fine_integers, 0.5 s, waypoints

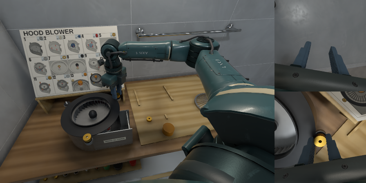R 486 -256 938, 0 1 -100, 37 -93 -1, 25. L -144 375 396, -42 -10 -90, -75 59 29, 41. Base. Head -40 40. Camera 95 -54 1314, 59 -49 -64, -64 -77 0
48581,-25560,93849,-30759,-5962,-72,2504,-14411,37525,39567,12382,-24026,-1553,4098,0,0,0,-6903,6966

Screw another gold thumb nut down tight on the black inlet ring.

48661,-25616,93849,-29843,9740,5,1414,-14417,37523,39573,12383,-24024,-1556,4098,-17,7,-1,-6894,6965
